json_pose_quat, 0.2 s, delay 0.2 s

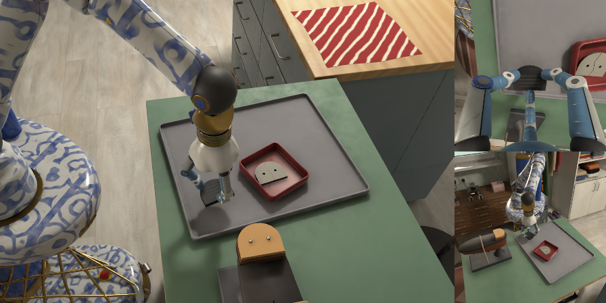R 463 187 64, 0 0 -100, 94 33 0, 41, tips 0 -28 146, 25 15 147, -24 13 147. Camera 667 -251 741, -25 60 -76, 92 40 2
{"arm": {"position": [0.463, 0.187, 0.064], "rotation": [0.000, -0.578, -0.816, -0.003], "gripper": 0.041, "thumb": [0.000, -0.028, 0.146], "index": [0.025, 0.015, 0.147], "middle": [-0.024, 0.013, 0.147]}}

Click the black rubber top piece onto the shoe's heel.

{"arm": {"position": [0.480, 0.170, 0.156], "rotation": [0.001, -0.613, -0.790, -0.001], "gripper": 0.026, "thumb": [0.000, -0.019, 0.143], "index": [0.013, 0.008, 0.142], "middle": [-0.012, 0.007, 0.142]}}
